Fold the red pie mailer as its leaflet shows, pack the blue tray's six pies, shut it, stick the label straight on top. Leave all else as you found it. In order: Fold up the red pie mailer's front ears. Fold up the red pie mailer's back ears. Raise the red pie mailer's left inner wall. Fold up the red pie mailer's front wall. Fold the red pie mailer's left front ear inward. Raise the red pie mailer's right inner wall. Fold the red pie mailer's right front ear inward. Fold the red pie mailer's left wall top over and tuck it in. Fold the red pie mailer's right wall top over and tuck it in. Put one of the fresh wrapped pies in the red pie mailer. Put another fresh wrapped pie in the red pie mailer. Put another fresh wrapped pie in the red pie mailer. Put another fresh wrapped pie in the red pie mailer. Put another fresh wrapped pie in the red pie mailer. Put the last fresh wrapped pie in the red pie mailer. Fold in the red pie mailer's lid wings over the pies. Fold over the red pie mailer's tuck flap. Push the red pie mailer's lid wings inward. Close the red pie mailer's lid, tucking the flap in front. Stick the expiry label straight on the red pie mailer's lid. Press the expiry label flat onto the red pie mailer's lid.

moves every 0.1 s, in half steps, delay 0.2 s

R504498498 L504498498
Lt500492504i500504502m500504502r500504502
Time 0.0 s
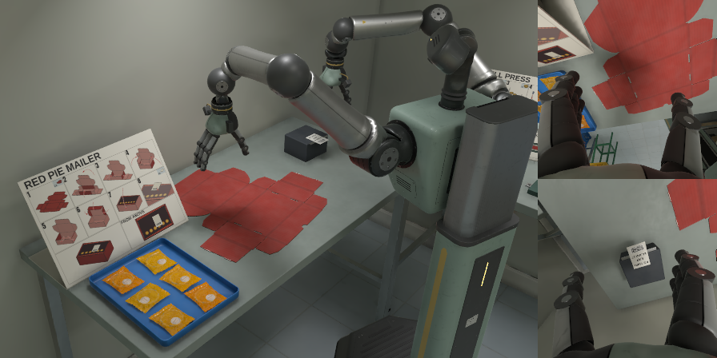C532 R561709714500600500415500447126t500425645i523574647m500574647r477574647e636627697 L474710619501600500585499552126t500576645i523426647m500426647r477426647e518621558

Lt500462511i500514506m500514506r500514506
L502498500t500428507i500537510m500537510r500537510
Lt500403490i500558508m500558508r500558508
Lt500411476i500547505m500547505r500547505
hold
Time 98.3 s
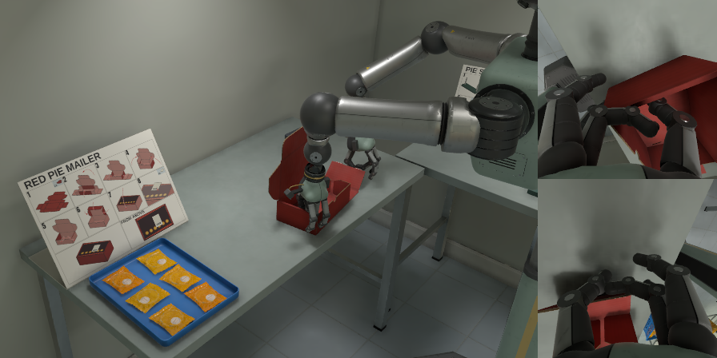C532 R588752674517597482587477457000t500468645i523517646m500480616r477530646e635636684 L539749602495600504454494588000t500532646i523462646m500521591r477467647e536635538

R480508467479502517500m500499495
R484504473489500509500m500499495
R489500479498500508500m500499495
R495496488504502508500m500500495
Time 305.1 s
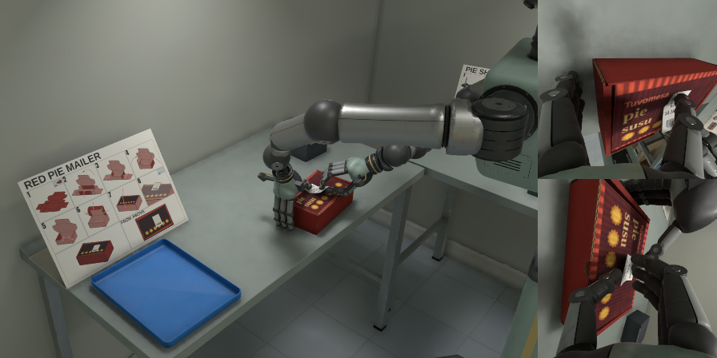C532 R553735626419557513444418510013t500484645i523514646m500515647r477513646e668683674 L531749619529590532550457575126t500579643i523425647m500426647r477426647e539639537

R534482496 Lt500488505
R538480498 Lt500488505
R524486497 Lt500487505
Re498494504 Lt500487505
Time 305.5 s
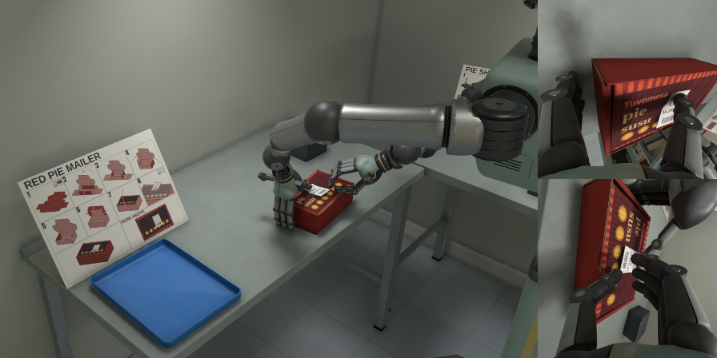C532 R560732625419557513444418510013t500484645i523514646m500515647r477513646e672682675 L531749619530590532550457575126t500578644i523426647m500426647r477426647e539639537

L500510496t500486505
hold
Lt500486505
hold
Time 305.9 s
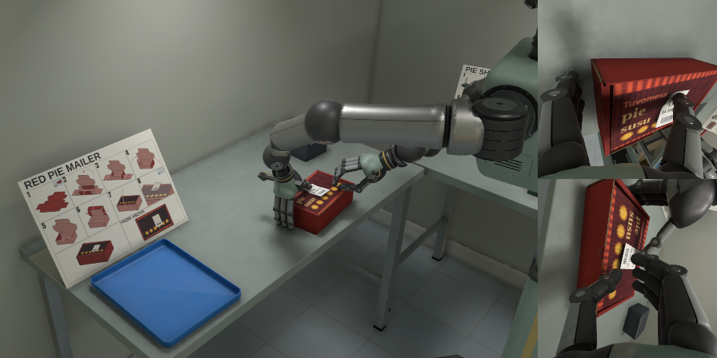C532 R562731625419557513444418510013t500484645i523514646m500515647r477513646e674681677 L531749619530590532550457575126t500578644i523426647m500426647r477426647e539639537

Lt500486505
hold
Lt500485505
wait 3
Lt500485506
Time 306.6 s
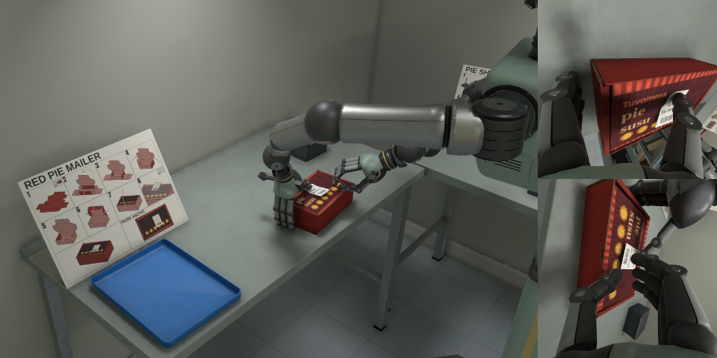C532 R562731625419557513444418510013t500484645i523514646m500515647r477513646e673681677 L531749619530590532550456575126t500577644i523426647m500426647r477426647e539639537

hold
L500504492
L500492494
R496498498500498492500 L500488494t500485505
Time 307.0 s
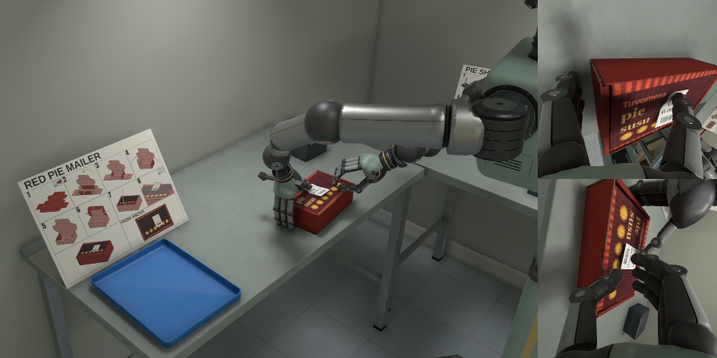C532 R562731625419557513444418510013t500484645i523514646m500515647r477513646e673681677 L531749619530590532550456575126t500577645i523426647m500426647r477426647e539639537

R490496497499496484500 L500488492
R488494499499496478500e495520484 L499488490t500491502
R490496501499496476500e488536469 L498488492t500495501
R492496502499496476500e472540458 L498488494t500499500
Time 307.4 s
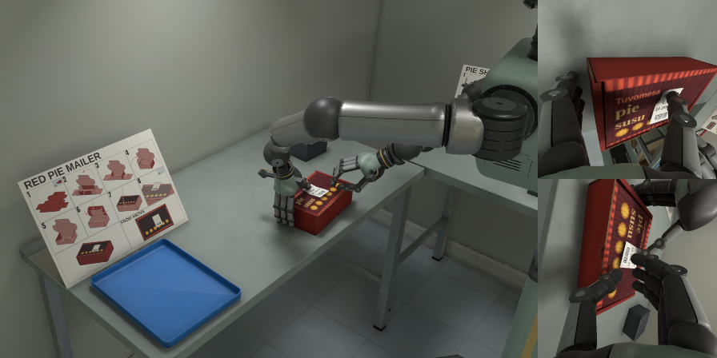C532 R561731625421560513440420509013t500484645i523514646m500515647r477513646e673681677 L531747619529590531550458576126t500569648i523426647m500426647r477426647e538637537

R492496502499496474500e455538451 L498486494t500503499
R490496503500496472500e431524450 L491480487490500507500t500510497
R488498505500496470500e410502461 L481474481479502515500t500511496
R488498505500494470500e401478474 L475468479473502518500
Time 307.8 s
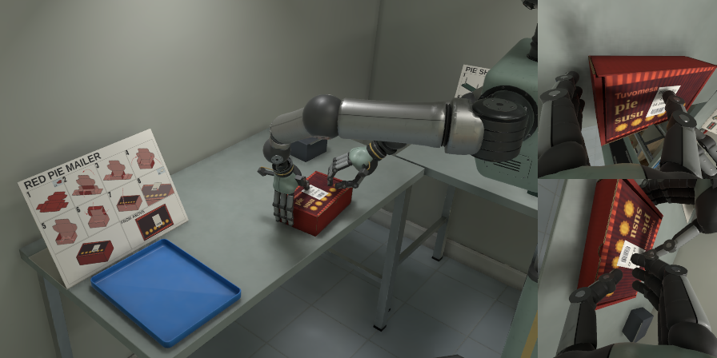C532 R558730625432573510428432508013t500484645i523514646m500515647r477513646e668688669 L531744618528591530550459576120t500564649i523426647m500426647r477426647e538635536

R486496501498494468500e396442498 L475468477471502518500e517474545
R484496505498494466500e389394522 L475474475477502517500t500503499e514486535
R471502514498496458500e379362517 L472492470492500506500
R459506522499498450500e371358485 L470508468506500494500
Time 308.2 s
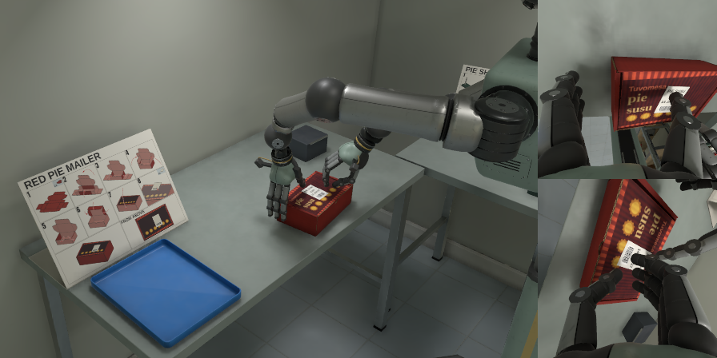C532 R555730626451587506413451505013t500484645i523514646m500515647r477513646e649684664 L525738613517598513555480581126t500574646i523426647m500426647r477426647e540627542

R455506521499500454500e387384451 L476518471510500493500
R461510520498502464500e410422435 L487518481
R469516518498502470500e424444422 L500516496
R479518519497502478500e436462422 L506516502
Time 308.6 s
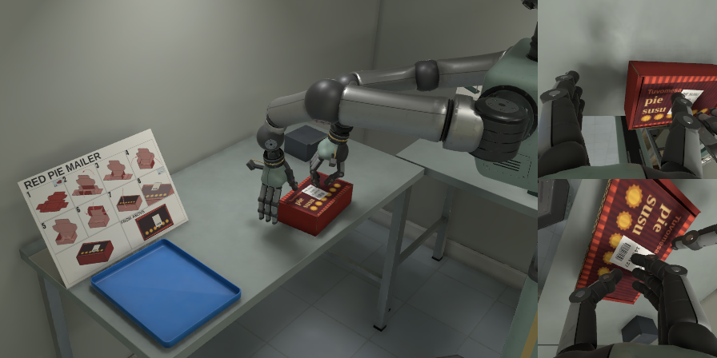C532 R548732630482598505402482504013t500484645i523514646m500515647r477513646e624656661 L519739607517598512555480581126t500576645i523426647m500426647r477426647e538628539

R489518511e467482454 L506518502
R500522504500500498500 L504520500e505528510
R504522500 L504520500e506534508
R508516496e500502496 L504518496
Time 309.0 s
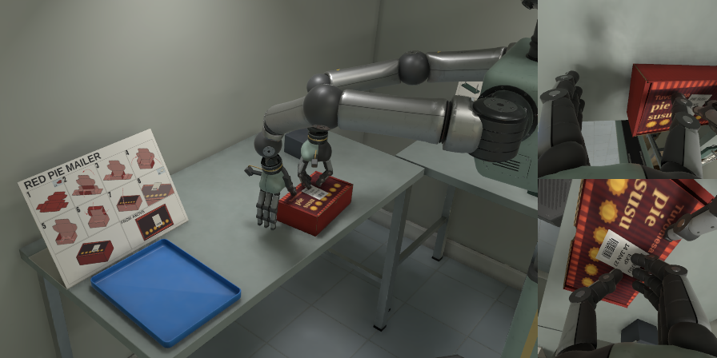C532 R542736632499600503400498505013t500484645i523514646m500515647r477513646e612648649 L518743607518598513555479581126t500576645i523426647m500426647r477426647e539631540

R519512489e504496508 Lt500497501
R529512484e509496517 L504512500
R535512480e511498519 Lt500494503
R540512474i500500501e509494517 Lt500493503
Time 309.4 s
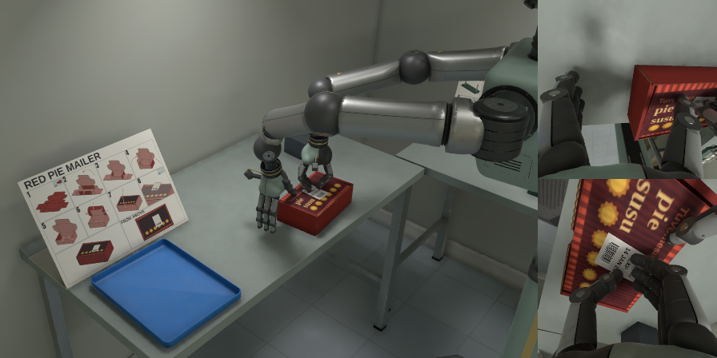C532 R543738632498600504400498505012t500484645i523514646m500514646r477513646e612647649 L518745606518597515555477581126t500580643i523426647m500426647r477426647e538635538

R542510474e507492514 Lt500492504
R540510474e503488510 Lt500491504
R539510476i500500501m500499500e503486510 Lt500490504
R533510480e500490504
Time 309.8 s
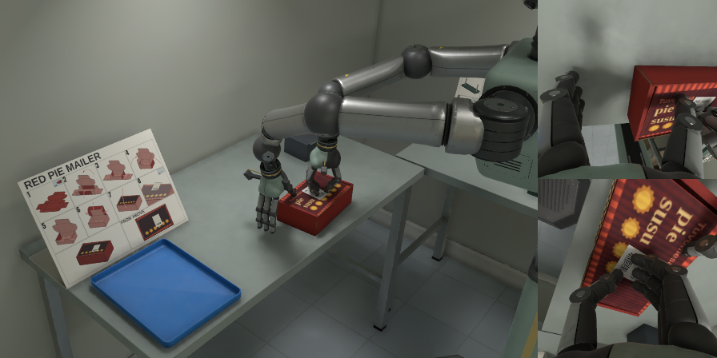C532 R549738627497600504400497505012t500485645i523514646m500515647r477513646e614645654 L518745606519597516555476580126t500580643i523426647m500426647r477426647e538635538

Lt500489505
R510508497 Lt500489505
R508508498 Lt500489505
Lt500488505
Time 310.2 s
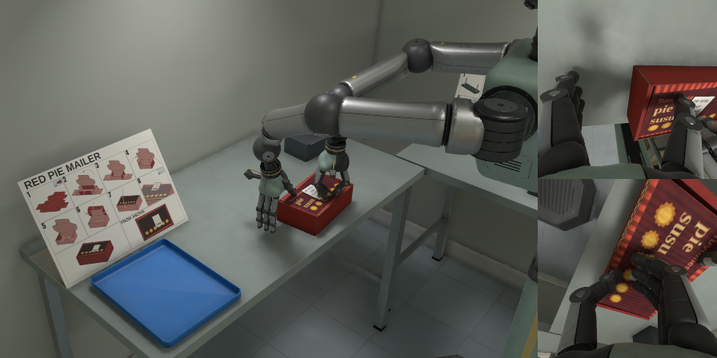C532 R554738623497600504400497505012t500485645i523514647m500514646r477513646e615641656 L518745607519597516555476580126t500578643i523426647m500426647r477426647e538635538

R508504498t500496500i500503501m500503500r500504500 L504508498
R508494498t500493500i500508500m500508500r500508500e498490498 L504504498t500488505
R508484498500500500500t500490500i500512500m500511500r500511500e498480502 L504498496
R506474498502500504500t500488500i500513499m500512500r500512500e502474508 L504488496t500488504
R512468505502500506500i500508500e509472519 L502478496
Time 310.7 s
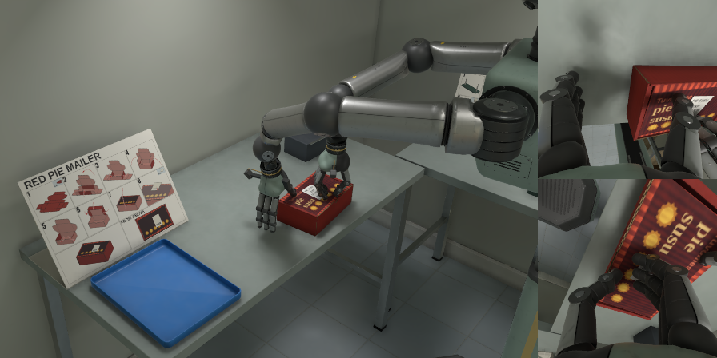C532 R555738623498600503400498505016t500482645i523517647m500516646r477516646e615641656 L518745607519597516555476580126t500577645i523426647m500426647r477426647e538635538

R523466517500498508500 L502468496
R540464538499500510500 L505454486t500500499
R559462559501500512500 L508438462496500504500t500507498
R568458572501500514500 L510422438494500504500t500509497
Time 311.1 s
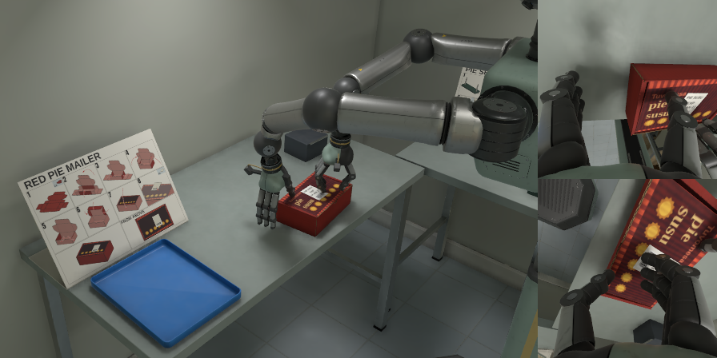C532 R557732625494600504400494504038t500472645i523528647m500528647r477527646e618635661 L518741606518597514555479581123t500567648i523426647m500426647r477426647e538631538

R572456574499500514500e597474582 L510412422492500506500
R570458574499500514500e604474574 L510426432492500504500t500504498
R570458574501498514500e611482564 L506460464
R555468561501498510500e592486545 Le502494506
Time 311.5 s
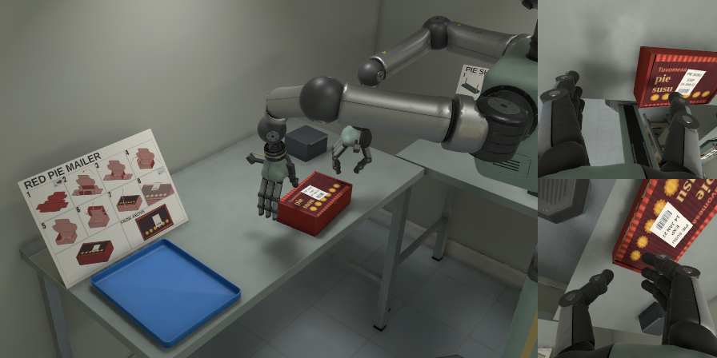C532 R568725637485599505401485505040t500470645i523528647m500528647r477528646e636630679 L519728597515598511555483582126t500572646i523426647m500426647r477426647e535619524

R528486534500500504500
Lt500501500
R500498496
hold
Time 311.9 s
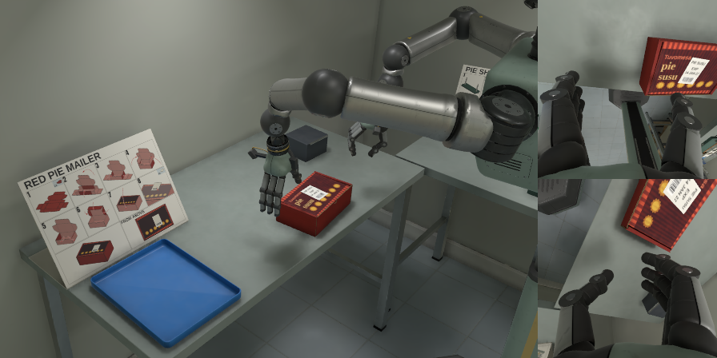C532 R581717652476597505403476504040t500470645i523528647m500528647r477528646e655626690 L520720590514599508555486582126t500575645i523426647m500426647r477426647e535615520

hold
hold
hold
hold
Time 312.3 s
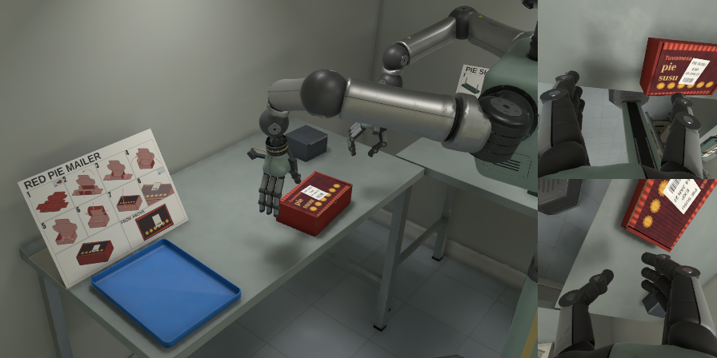C532 R581717652476597505403476504040t500470645i523528647m500528647r477528646e655626690 L519720590514599508555486582126t500576645i523426647m500426647r477426647e535615520

R502500500
hold
hold
hold
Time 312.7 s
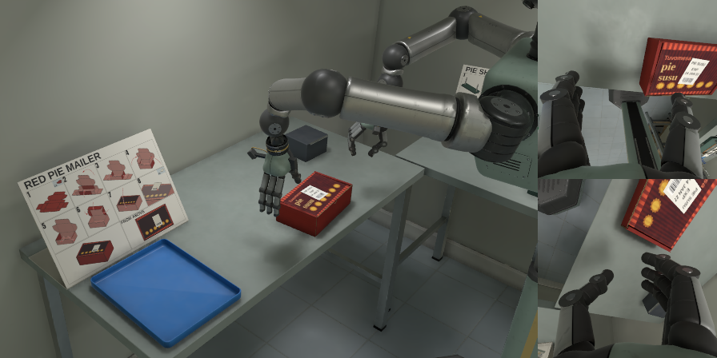C532 R581717652476597505403476504040t500470645i523528647m500528647r477528646e655626690 L519720590514599508555486582126t500576645i523426647m500426647r477426647e535615521

hold
hold
hold
hold
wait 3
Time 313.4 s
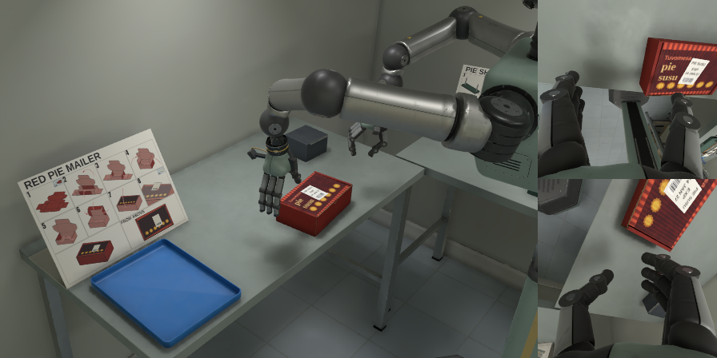C532 R581717652476597505403476504040t500470645i523528647m500528647r477528646e655626690 L519720590514599508555486582126t500576645i523426647m500426647r477426647e535615521

hold
hold
hold
hold
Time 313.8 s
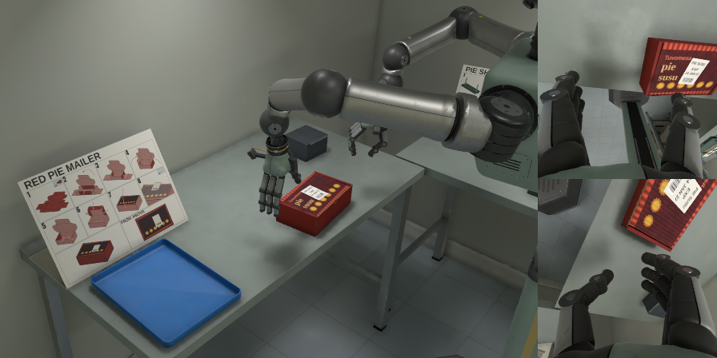C532 R581717652476597505403476504040t500470645i523528647m500528647r477528646e655626690 L519720590514599508555486582126t500576645i523426647m500426647r477426647e535615521

hold
hold
hold
hold
hold
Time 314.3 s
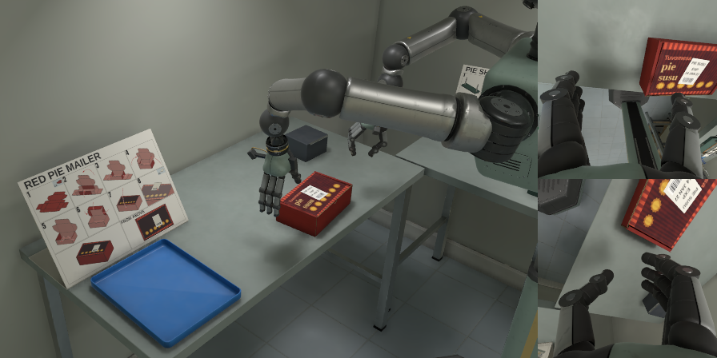C532 R581717652476597505403476504040t500470645i523528647m500528647r477528646e655626690 L519720590514599508555486582126t500576645i523426647m500426647r477426647e535615521

hold
hold
hold
hold
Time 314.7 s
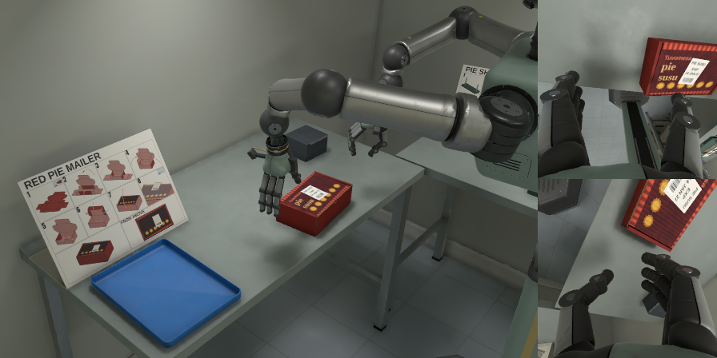C532 R581717652476597505403476504040t500470645i523528647m500528647r477528646e655626690 L519720590514599508555486582126t500576645i523426647m500426647r477426647e535615521

hold
hold
hold
hold
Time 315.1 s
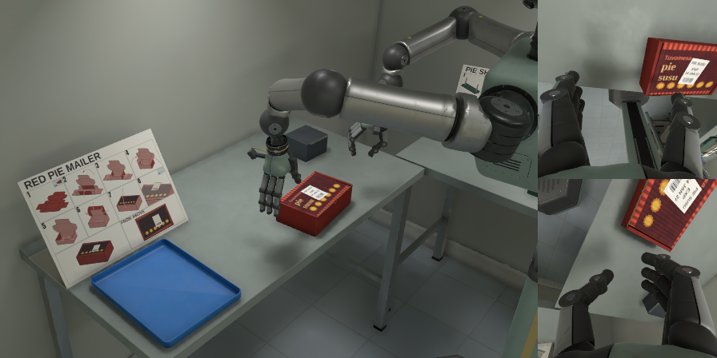C532 R581717652476597505403476504040t500470645i523528647m500528647r477528646e655626690 L519720590514599508555486582126t500576645i523426647m500426647r477426647e535615521

hold
hold
hold
hold
hold
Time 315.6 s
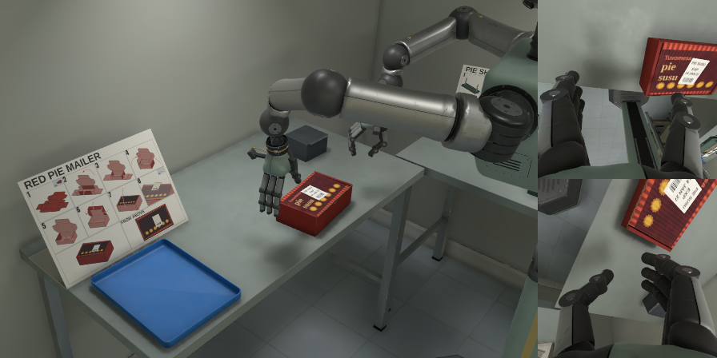C532 R581717652476597505403476504040t500470645i523528647m500528647r477528646e655626690 L519720590514599508555486582126t500576645i523426647m500426647r477426647e535615521

hold
hold
hold
hold
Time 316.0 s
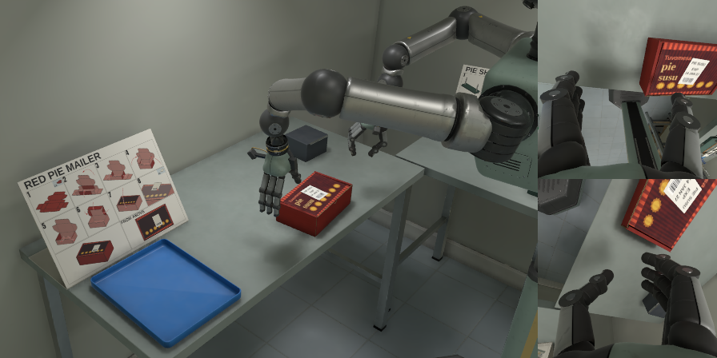C532 R581717652476597505403476504040t500470645i523528647m500528647r477528646e655626690 L519720590514599508555486582126t500576645i523426647m500426647r477426647e535615521

hold
hold
hold
hold
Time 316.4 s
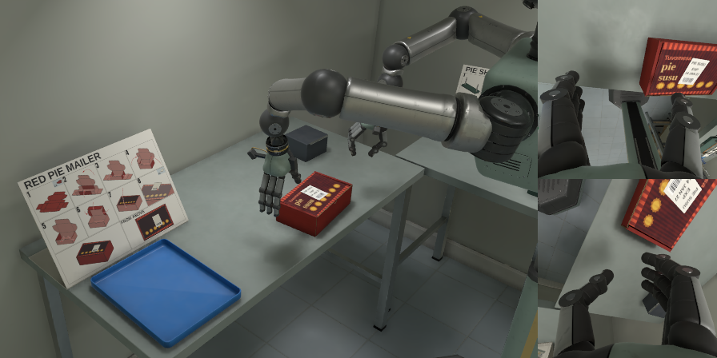C532 R581717652476597505403476504040t500470645i523528647m500528647r477528646e655626690 L519720590514599508555486582126t500576645i523426647m500426647r477426647e535615521

hold
hold
hold
hold
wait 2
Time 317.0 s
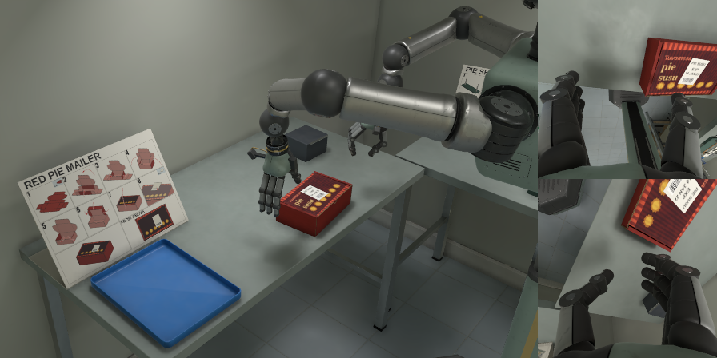C532 R581717652476597505403476504040t500470645i523528647m500528647r477528646e655626690 L519720590514599508555486582126t500576645i523426647m500426647r477426647e535615521

hold
hold
hold
hold
hold
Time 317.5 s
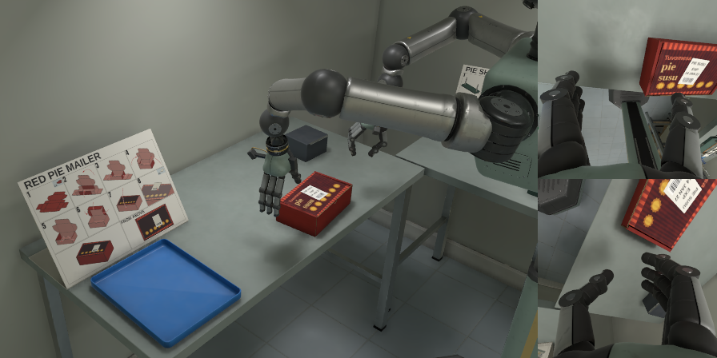C532 R581717652476597505403476504040t500470645i523528647m500528647r477528646e655626690 L519720590514599508555486582126t500576645i523426647m500426647r477426647e535615521

hold
hold
hold
hold
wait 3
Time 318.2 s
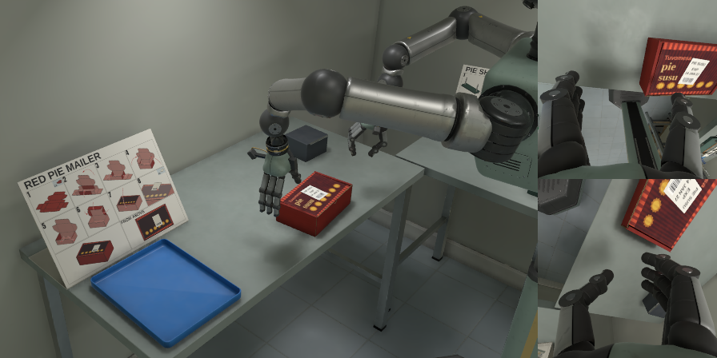C532 R581717652476597505403476504040t500470645i523528647m500528647r477528646e655626690 L519720590514599508555486582126t500576645i523426647m500426647r477426647e535615521

hold
hold
hold
hold
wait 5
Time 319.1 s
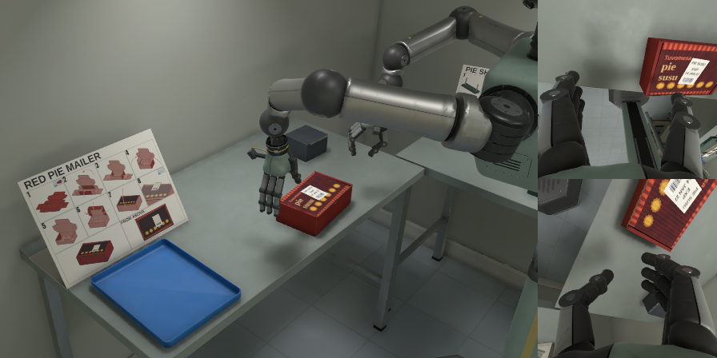C532 R581717652476597505403476504040t500470645i523528647m500528647r477528646e655626690 L519720590514599508555486582126t500576645i523426647m500426647r477426647e535615521

hold
hold
hold
hold
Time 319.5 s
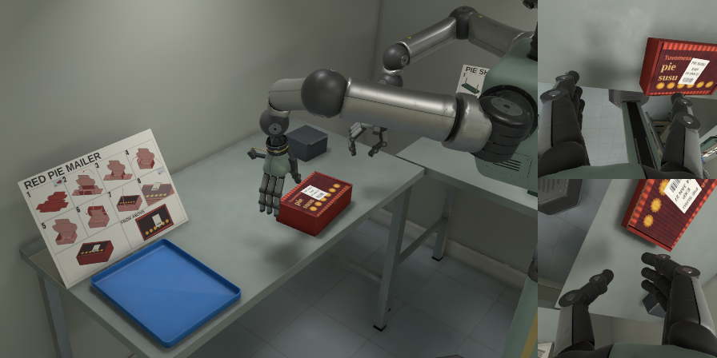C532 R581717652476597505403476504040t500470645i523528647m500528647r477528646e655626690 L519720590514599508555486582126t500576645i523426647m500426647r477426647e535615521

done
